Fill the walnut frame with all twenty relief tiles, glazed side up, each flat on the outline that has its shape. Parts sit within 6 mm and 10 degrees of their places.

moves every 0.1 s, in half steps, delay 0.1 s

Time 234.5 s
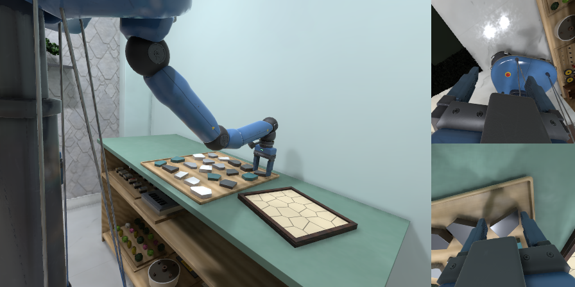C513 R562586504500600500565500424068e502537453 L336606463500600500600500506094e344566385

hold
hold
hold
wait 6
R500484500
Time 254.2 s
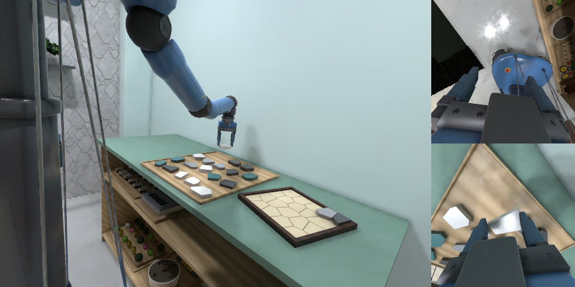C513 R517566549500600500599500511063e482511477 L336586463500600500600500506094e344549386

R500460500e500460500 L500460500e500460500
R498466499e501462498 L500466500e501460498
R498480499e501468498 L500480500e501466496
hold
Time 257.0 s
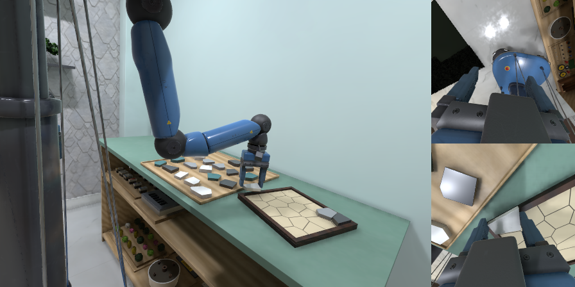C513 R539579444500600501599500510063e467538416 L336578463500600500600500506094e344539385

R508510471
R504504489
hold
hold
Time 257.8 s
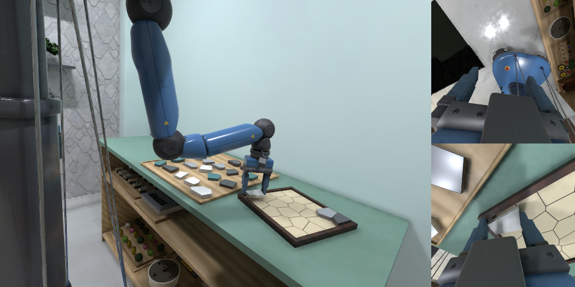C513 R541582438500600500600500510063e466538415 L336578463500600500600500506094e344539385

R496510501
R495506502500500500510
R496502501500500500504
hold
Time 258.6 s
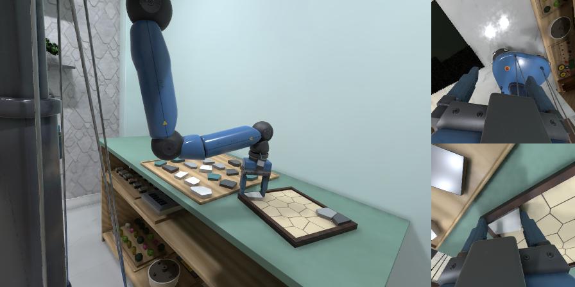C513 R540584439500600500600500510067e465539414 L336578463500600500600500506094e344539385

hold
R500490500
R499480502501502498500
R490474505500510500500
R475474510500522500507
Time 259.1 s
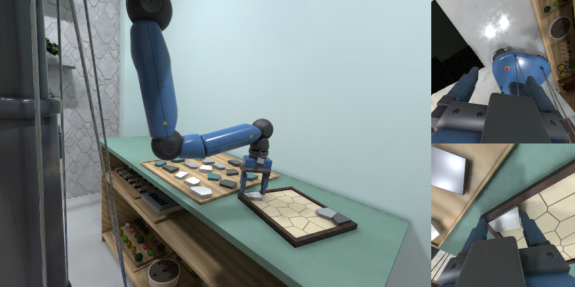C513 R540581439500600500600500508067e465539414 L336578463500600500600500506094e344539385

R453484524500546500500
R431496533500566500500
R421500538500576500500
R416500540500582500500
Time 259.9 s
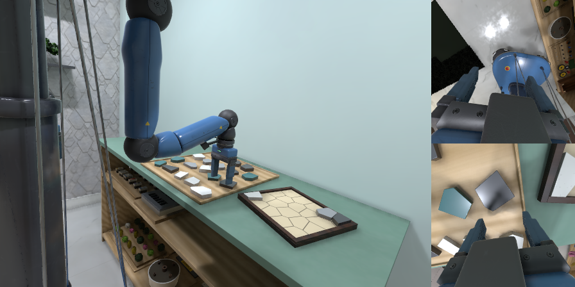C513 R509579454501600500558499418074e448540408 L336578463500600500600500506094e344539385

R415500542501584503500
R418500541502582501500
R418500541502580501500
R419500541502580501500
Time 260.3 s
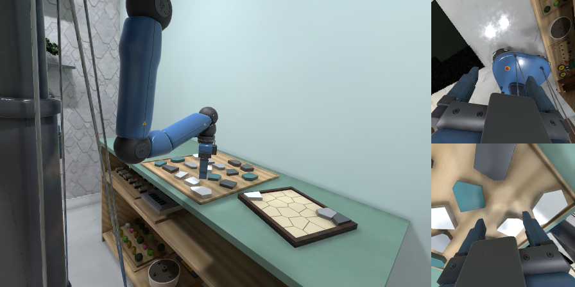C513 R490578463501600500499500400074e443540402 L336578463500600500600500506094e344539385

R425510537499574502500
R434520532501566503500
R453520524502548501500
R471514515502530501500
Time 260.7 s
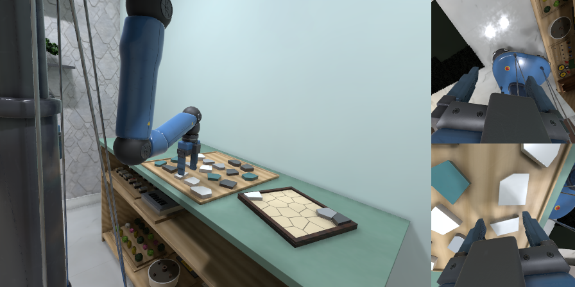C513 R475581470500600499449500414074e445539398 L336578463500600500600500506094e344539385

R487506508502514501500
R495502502
R499500502499500502500
hold
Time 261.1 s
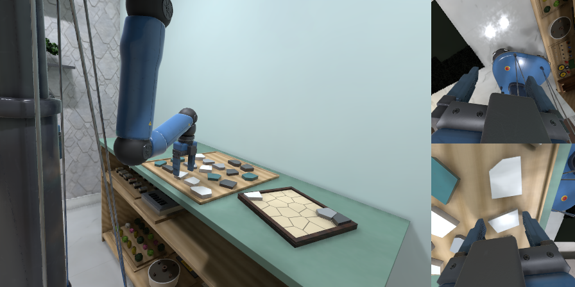C513 R472582471500600500441500419074e445539397 L336578463500600500600500506094e344539385

R500500500500500500500
hold
R500508500
R499520502500500500481
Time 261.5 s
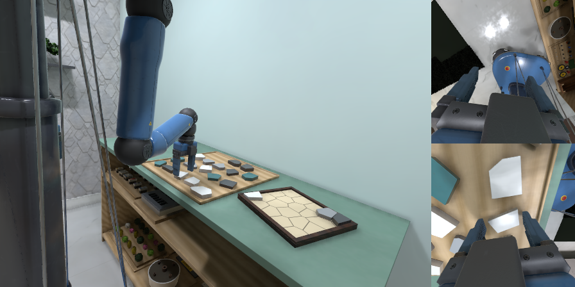C513 R472583471500600500441500420074e445539398 L336578463500600500600500506094e344539385

R499518502
hold
hold
hold
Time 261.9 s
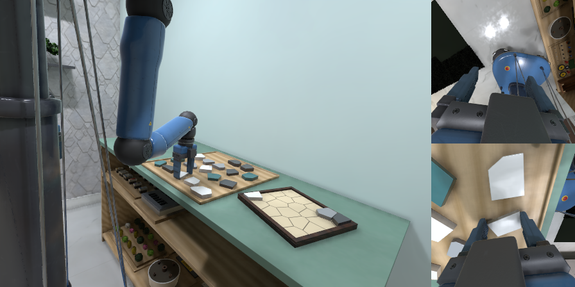C513 R472586472500600500441500420065e445539398 L336578463500600500600500506094e344539385

hold
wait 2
R500484500
R503466499
R516460497500490500500
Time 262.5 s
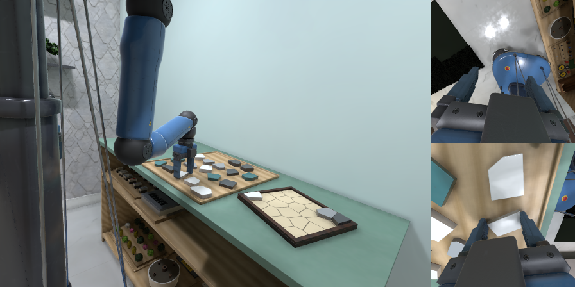C513 R472584472500600500441500420065e445539398 L336578463500600500600500506094e344539385

R532464492500474500500
R562480486500454500500
R588494480500436500500
R601498479498426499500
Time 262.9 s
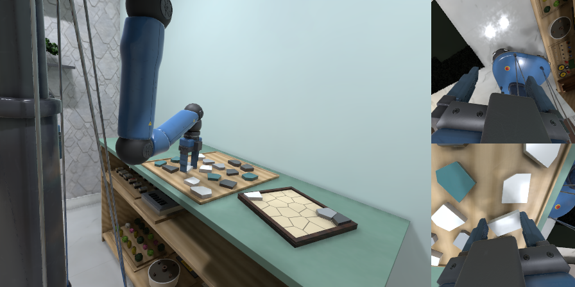C513 R480577470500600500458500409065e445540401 L336578463500600500600500506094e344539385

R604500477499422497500
R606500476501420498500
R611500476500416500500
R615500475499414497500
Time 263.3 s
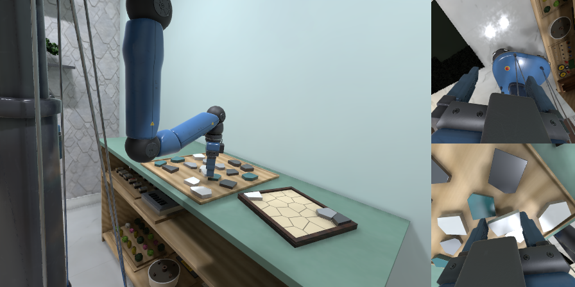C513 R502577465500600501515501401065e449540409 L336578463500600500600500506094e344539385

R619500475499412497500
R619500475499412497500
R619500475499410497500
R619498475498410499500
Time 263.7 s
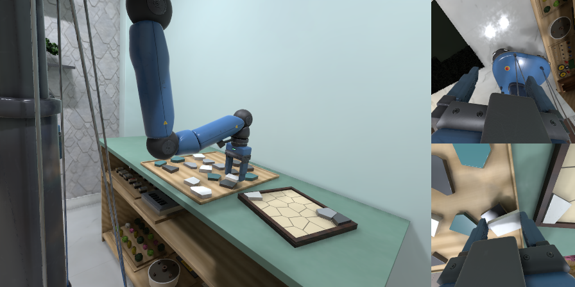C513 R528577460500600500573500431065e463539418 L336578463500600500600500506094e344539385

R619498475500410500500
R612504476501416498500
R599512478501428498500
R576516483499444497500
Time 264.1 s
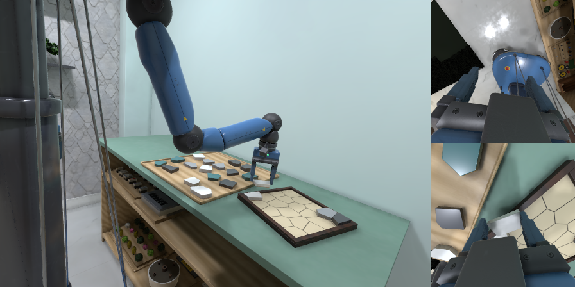C513 R553578454499600500600501491065e481533423 L336578463500600500600500506094e344539385

R550514490499462497500
R525508496501480498500 L498500499
R509502499500492500500
R502500501
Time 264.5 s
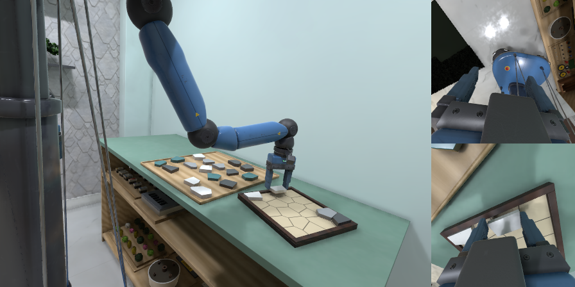C513 R566581452500600500598500522065e491529424 L336578463500600500600500506094e344539385

hold
hold
R500504500
R498508499
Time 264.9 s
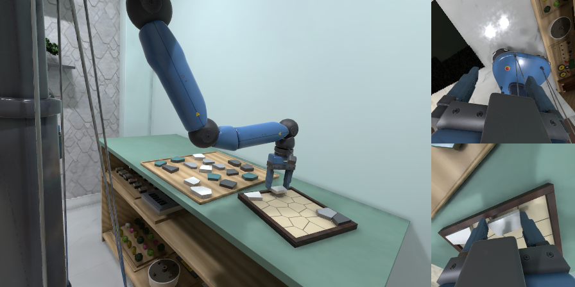C513 R566581452500600500597500523065e491529424 L336578463500600500600500506094e344539385

R498512499
R500514500
R499510502
R499504504500500500510
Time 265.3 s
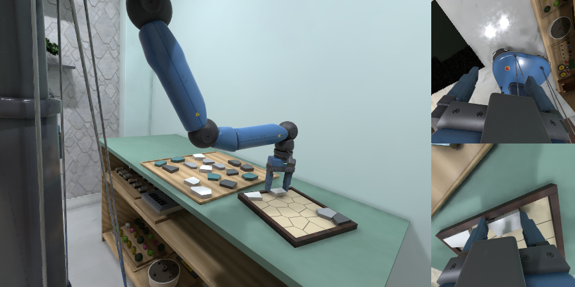C513 R566584452500600500597500523065e491529424 L336578463500600500600500506094e344539385

R499502504501500498504
hold
hold
hold
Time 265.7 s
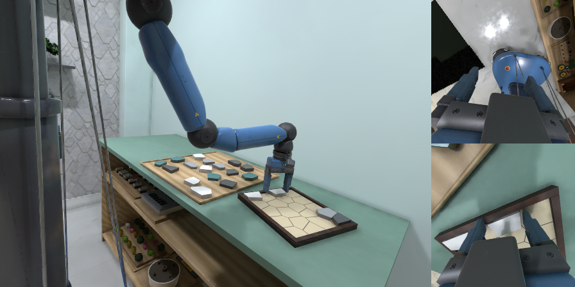C513 R565584452501600500597499522075e490529424 L336578463500600500600500506094e344539385

hold
hold
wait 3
R500490500
R496480501
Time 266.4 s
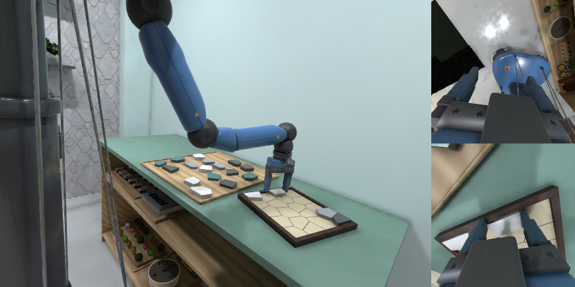C513 R565584452501600500597499523069e490529424 L336578463500600500600500506094e344539385

R482474502
R464474506499498502520
R430484513499494502500
R398496519500490500500
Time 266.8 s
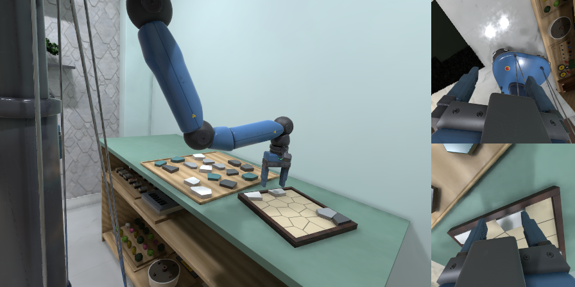C513 R560579453500600500597500524069e487531424 L336578463500600500600500506094e344539385

R378500520500488500500
R374502521500488500500
R385510519500490500500
R404518514501492503500
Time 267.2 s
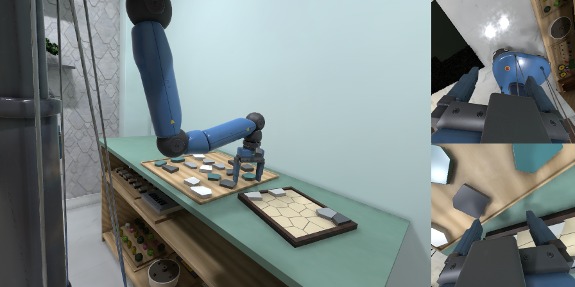C513 R534579458501600500595499532089e468538419 L336578463500600500600500506094e344539385

R433518510501494503500
R459514507
R482508504
hold
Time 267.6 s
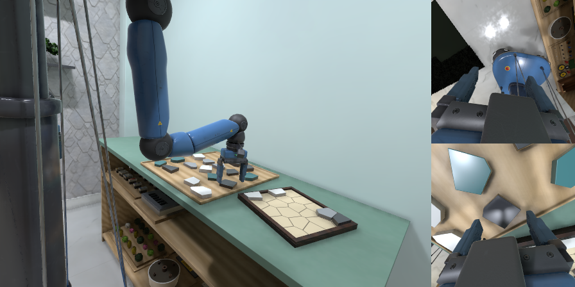C513 R521582459501600500594499535089e457540414 L336578463500600500600500506094e344539385

hold
hold
R502512501500498500500
R502522501500498500481
R500516500
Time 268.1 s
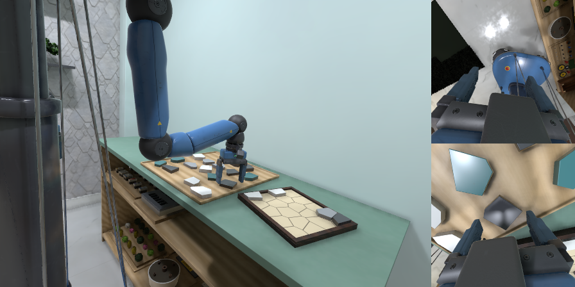C513 R521584460500600501593499536089e456540414 L336578463500600500600500506094e344539385

hold
hold
hold
hold
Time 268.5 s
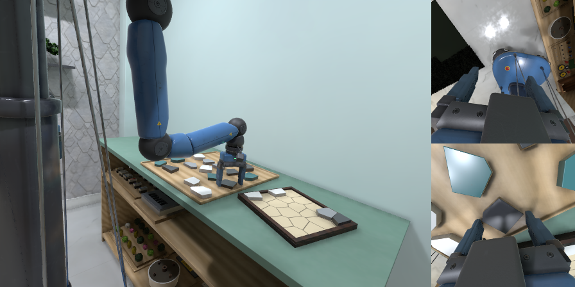C513 R521586460500600500593500536080e456540414 L336578463500600500600500506094e344539385

hold
hold
R500482500
R502466501
R515462499500494500500
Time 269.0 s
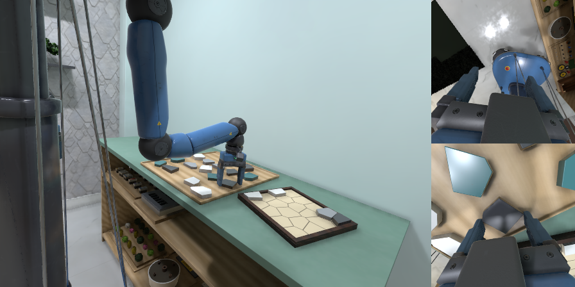C513 R521584460500600500593500536079e456540414 L336578463500600500600500506094e344539385

R531466496500488500500
R560478494499476502500
R588492491498464499500
R606500489498458499500
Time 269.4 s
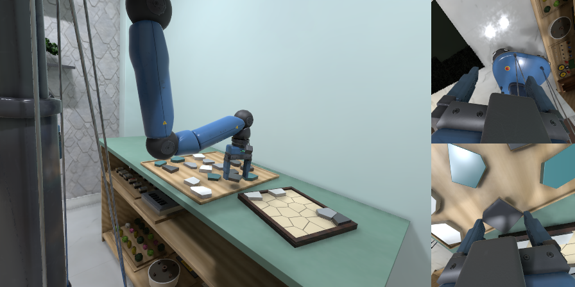C513 R528577459500600500589500546079e463539417 L336578463500600500600500506094e344539385

R610500488500456500500
R612498489501456498500
R612498489501456498500
R612498489501456498500
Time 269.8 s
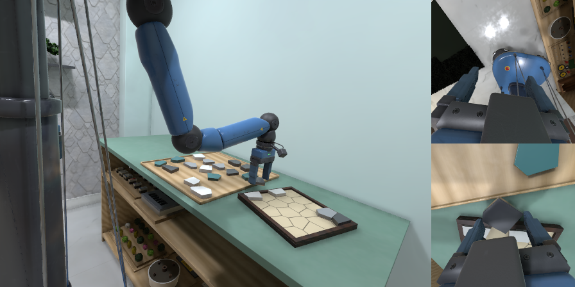C513 R552578457499600500569500572079e481533424 L336578463500600500600500506094e344539385

R610498488501456498500
R600502489501460498500
R584506492501466498500
R557508495501476498500
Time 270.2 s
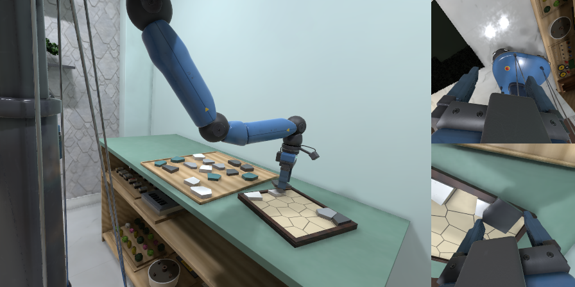C513 R576578454499600500543500590079e501522427 L336578463500600500600500506094e344539385

R535506498499486497500
R515504499
hold
hold
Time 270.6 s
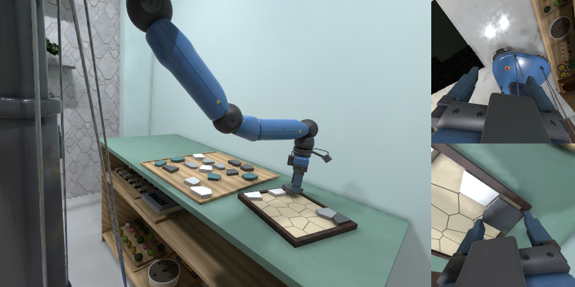C513 R584580453500600500531500595079e509516429 L336578463500600500600500506094e344539385

R500502500
R502506501502498501500
R502510501
R500510500500500500500
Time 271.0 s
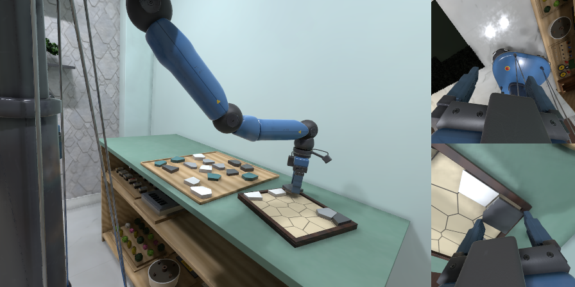C513 R585580454500600500531500595079e509516429 L336578463500600500600500506094e344539385

hold
hold
hold
R498506499
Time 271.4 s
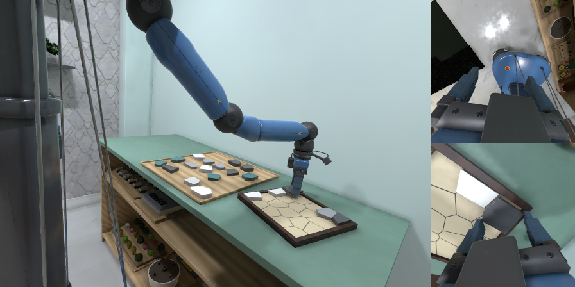C513 R585582454500600500531500595079e509515429 L336578463500600500600500506094e344539385

R500510500
R500508500
hold
hold
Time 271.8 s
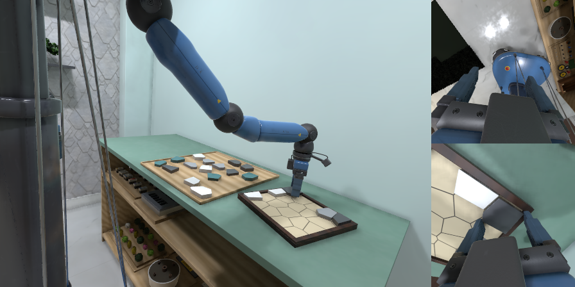C513 R585583454500600500531500595079e509515429 L336578463500600500600500506094e344539385

hold
R499502502500502500500
R501504504500502500510
R501504504500500500504
hold
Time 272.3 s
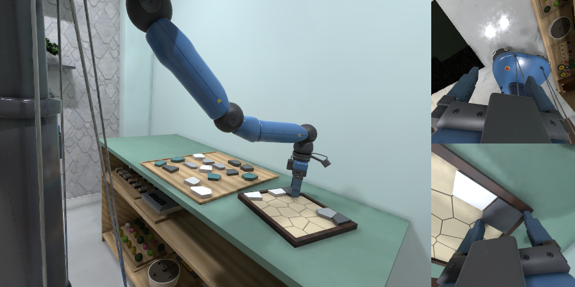C513 R585584454500600500531500595079e509515429 L336578463500600500600500506094e344539385

R500500500
hold
hold
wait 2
R500490500
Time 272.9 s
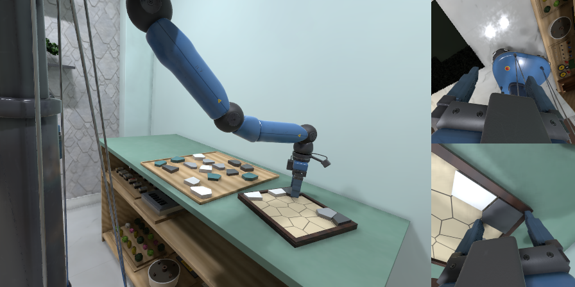C513 R585584454500600500531500595083e509515429 L336578463500600500600500506094e344539385

R497482501500502500500
R489476507500512500500
R479474516500524500479
R461482531500546500500
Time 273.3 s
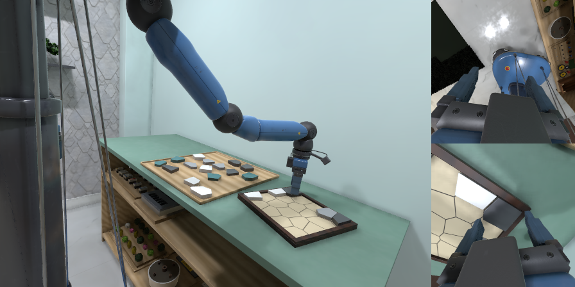C513 R584581455500600500535500594083e508516429 L336578463500600500600500506094e344539385

R443494546500568500500
R434500553499580502500
R431500556499584502500
R429500557500588500500
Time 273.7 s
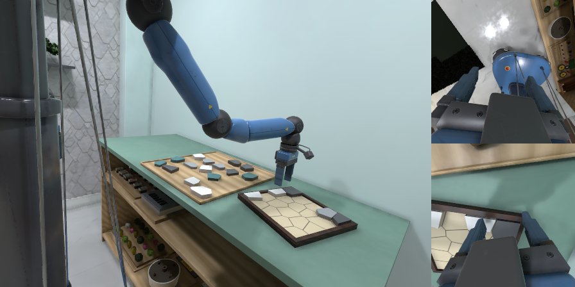C513 R573579464500600500573500568066e499522431 L336578463500600500600500506094e344539385

R427502557502588501500
R429500557502588501500
R429500557500588500500
R429500557499588502500
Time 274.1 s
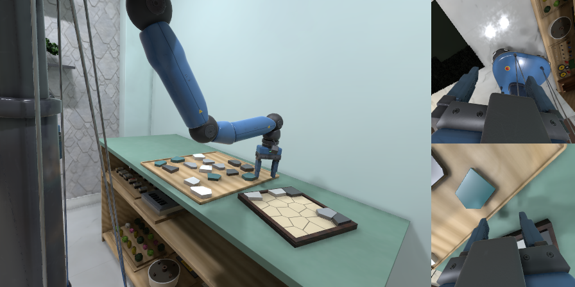C513 R557579476501600500600499508062e489527434 L336578463500600500600500506094e344539385

R429500557501588503500
R429500557502588501500
R432500554500586500500
R438506548500578500500
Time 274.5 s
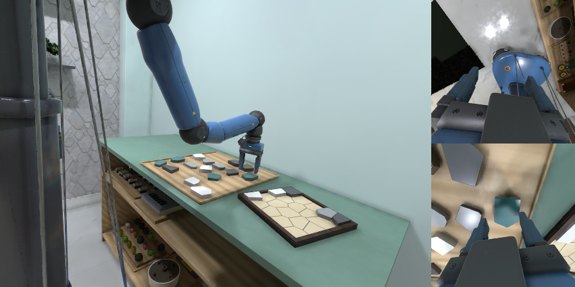C513 R541579489500600500583500444062e481530437 L336578463500600500600500506094e344539385

R447512541502566501500
R464514530502546501500
R479510518500528500500
R491506507
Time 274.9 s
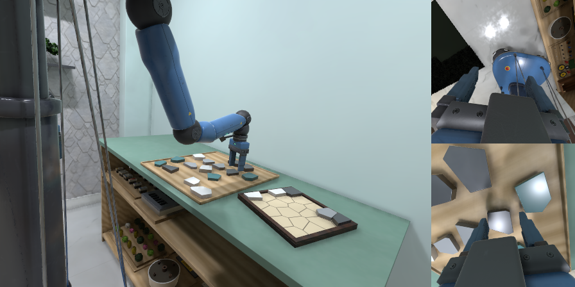C513 R529581498501600500547500412062e476531439 L336578463500600500600500506094e344539385

R497502501
hold
hold
R500514500
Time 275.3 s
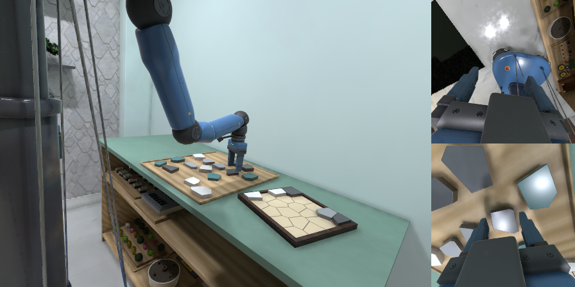C513 R528582499501600500542500409062e476531439 L336578463500600500600500506094e344539385

R502526501500500500481
R502520501
hold
R500500500
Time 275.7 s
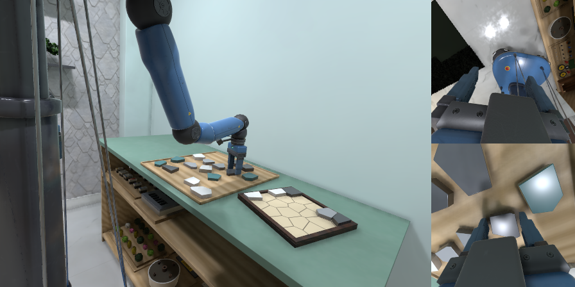C513 R528586499500600500542499409058e476531439 L336578463500600500600500506094e344539385

hold
hold
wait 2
R500482500
R501466498
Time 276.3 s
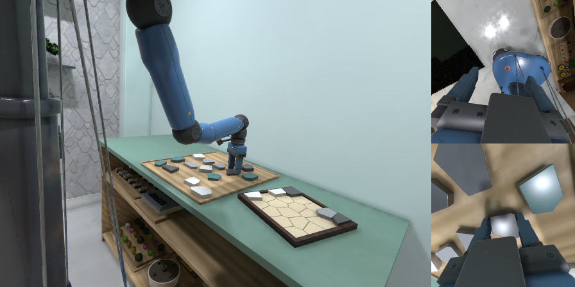C513 R528586499500600500542500409053e476531439 L336578463500600500600500506094e344539385

R505462487
R513466471499498502500
R528478444499496502500
R541492421500496500500
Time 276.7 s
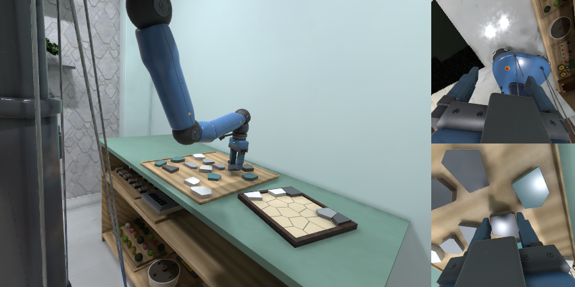C513 R530578496500600500543500410053e476531438 L336578463500600500600500506094e344539385

R546498408500494500500
R550500401500492500500
R551500399500494500500
R549500399498494499500
